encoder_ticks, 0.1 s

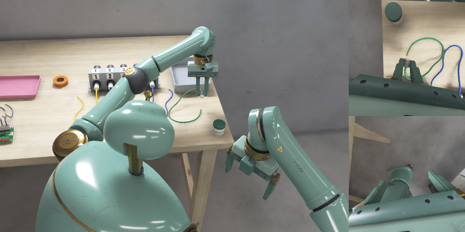R joints 156 51 -82 119 -98 141 -156, 390 -211 181, 0 1 -100, 0 -100 -1, 110. L joints 124 16 -76 39 159 -146 -53, 689 172 78, -16 -22 -96, -64 77 -7, 18. Torso joints 96. Camera -149 -400 908, 55 47 -69, 68 -74 5
3824,2630,1110,3402,928,3652,268,110,3462,2228,1182,2488,3860,384,1445,18,96

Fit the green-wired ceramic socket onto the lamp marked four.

3824,2630,1111,3402,928,3651,269,110,3461,2252,1179,2527,3855,406,1474,0,96
